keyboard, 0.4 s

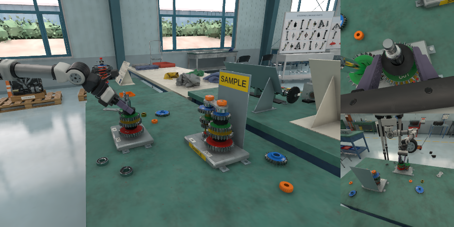R -180 245 738, 66 70 27, 39 -1 -92, 51. Base. Camera 389, -1 35 94, 100 3 0

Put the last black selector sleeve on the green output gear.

> z12
